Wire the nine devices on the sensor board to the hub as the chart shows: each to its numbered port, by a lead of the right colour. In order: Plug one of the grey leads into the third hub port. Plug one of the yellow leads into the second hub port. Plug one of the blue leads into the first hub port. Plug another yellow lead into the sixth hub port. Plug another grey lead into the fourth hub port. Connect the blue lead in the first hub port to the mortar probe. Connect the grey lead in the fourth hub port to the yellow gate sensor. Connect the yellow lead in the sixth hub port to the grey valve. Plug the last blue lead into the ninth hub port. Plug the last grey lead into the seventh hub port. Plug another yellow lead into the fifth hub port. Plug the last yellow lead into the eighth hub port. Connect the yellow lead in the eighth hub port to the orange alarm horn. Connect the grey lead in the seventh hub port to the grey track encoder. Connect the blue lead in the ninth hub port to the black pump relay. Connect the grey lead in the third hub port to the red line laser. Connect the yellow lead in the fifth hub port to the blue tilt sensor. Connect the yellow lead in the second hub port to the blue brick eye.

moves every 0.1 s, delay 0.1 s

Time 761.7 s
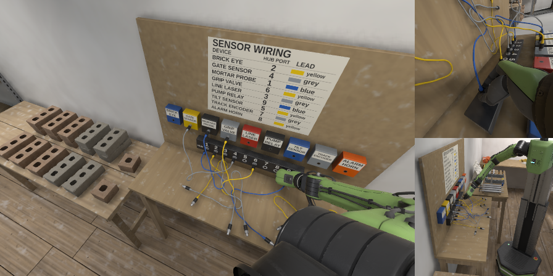C546 R589684367543569558411524538002t514536624i516560626m507545562r490543555e605591283 E466546

Rt508536482i508463480
hold
hold
hold
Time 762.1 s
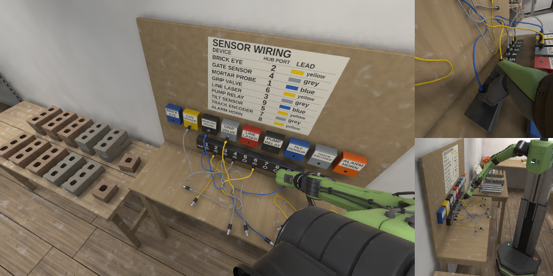C546 R589684367543569558411524538001t514536624i516560626m507545562r490543555e605591283 E466546

Rt507529486i506469485
Rt503512496i502487496
Rt500499500i500501500
Rt500498500i500502500
Rt500497500i499503500
Rt500496500i499503500
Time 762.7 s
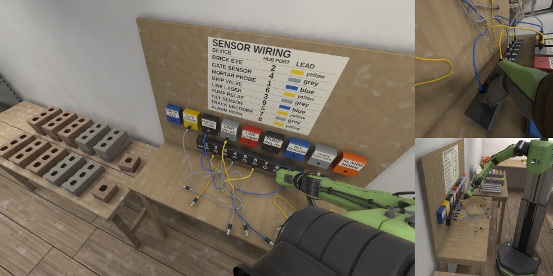C546 R589683368544569558411524538005t514534624i516563626m507545562r490543555e605591283 E466546

Rt500492500i499506499m500500502r500498504
Rt501493500i500504499m500499507r500497506
Rm499499505r500497507
Rm499498508r500499506
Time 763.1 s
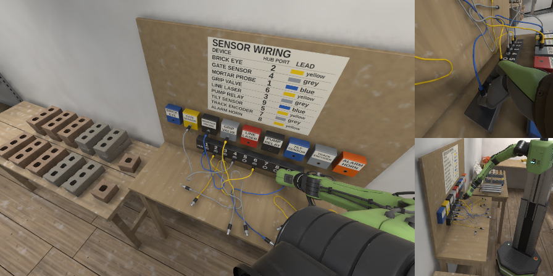C546 R589684368544569558411524538014t514527624i515568626m507544566r490540560e605591283 E466546

R499500499i500499500m500498504r500500504
R497495495497500499500i500499500m500499504r500501503
R493489489495500499500m500500502
R485487486494504500500
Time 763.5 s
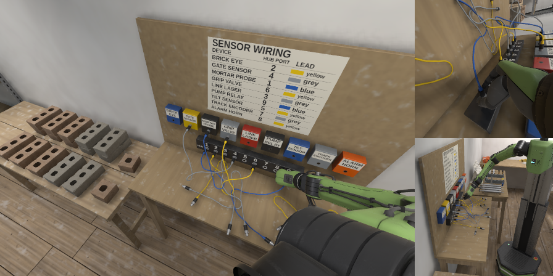C546 R588682366544570556411526538014t514526624i515568626m507542572r490540565e605590283 E466546

R478489484495510500500m500501502
R482492483496514499500
R490495481498517498500
R493496479498518498500
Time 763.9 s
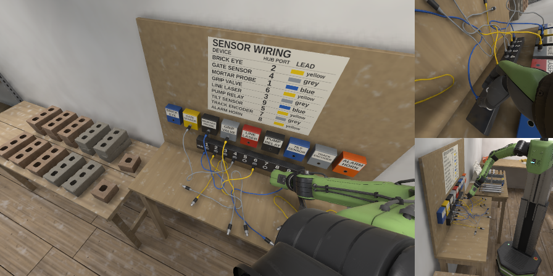C546 R582678359553573543418529549014t514526624i515568626m506543574r490541566e608583286 E466546

R491496477499518499500
R490496476499518500500
R489497476499518501500
R489497476499518501500
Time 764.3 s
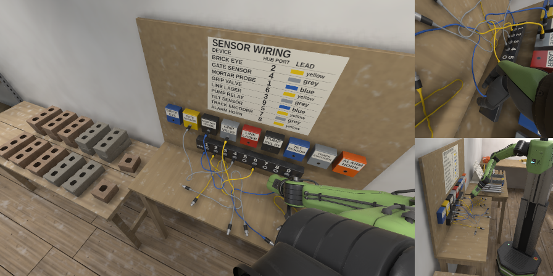C546 R578677348563573526435531569014t514526624i515568626m506543574r490541566e607586282 E466546

R489497475499518500500
R490498475498518500500
R490499475498518501500
R490498475498518501500
